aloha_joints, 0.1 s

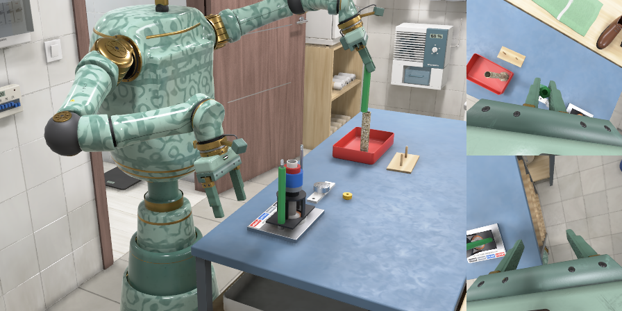R joints 53 66 -53 116 95 -101 76, 454 -333 183, 29 1 -96, 0 -100 -1, 85. L joints 119 49 -104 98 112 -98 94, 556 295 373, 45 13 -89, 27 -96 -1, 17. Torso joints 421. Base. Camera 1056 -1315 753, -48 80 -37, 86 51 -2
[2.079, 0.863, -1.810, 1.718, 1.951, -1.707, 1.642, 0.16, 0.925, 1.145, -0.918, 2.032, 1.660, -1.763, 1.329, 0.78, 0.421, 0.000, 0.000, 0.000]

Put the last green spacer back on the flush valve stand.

[2.084, 0.776, -1.804, 1.794, 1.973, -1.702, 1.745, 0.00, 0.924, 1.146, -0.917, 2.032, 1.660, -1.762, 1.328, 0.78, 0.421, 0.000, 0.000, 0.000]
